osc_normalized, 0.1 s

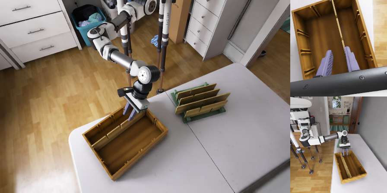R 859 -96 894, 31 -41 -86, -81 -59 -1, 28. Base. Camera 1195 -25 1545, -55 1 -83, 3 100 -1

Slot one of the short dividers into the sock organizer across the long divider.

[-0.052, 0.140, 0.024, 0.026, 0.010, -0.031, 0.48, 0.000, 0.000, 0.000]
